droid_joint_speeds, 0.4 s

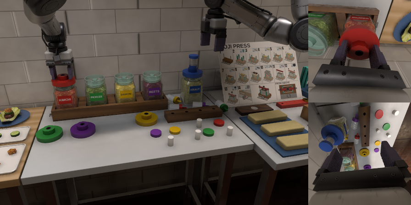R joints -28 -1 -38 137 -19 -114 -53, 160 -60 299, -1 1 -100, -98 17 1, 94. L joints 22 56 -49 78 60 -65 -7, 430 479 178, 0 0 -100, 39 92 0, 54. Torso joints 652. Base. Camera -581 598 515, 79 -43 -44, -47 -88 0

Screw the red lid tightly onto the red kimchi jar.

[0.00, 0.00, 0.00, 0.00, 0.00, 0.00, 0.00, 0.00, 0.00, 0.00, 0.00, 0.01, 0.00, 0.00, 0.03, 0.65, 0.000, 0.000, 0.000, 0.000]
